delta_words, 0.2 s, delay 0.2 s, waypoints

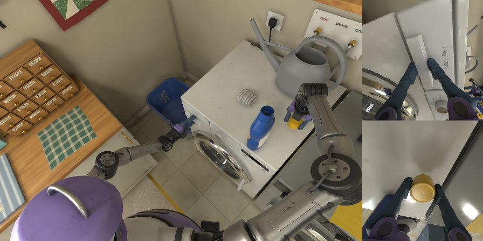R 338 834 412, 1 100 -1, 74 -1 -68, 47. L -118 990 554, 72 14 69, 10 -99 9, 23. Camera 1746, -16 86 48, 98 18 0

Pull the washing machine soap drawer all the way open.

R right 1 down 41 tipaway 0 close 9 L left 1 up 1 close 23
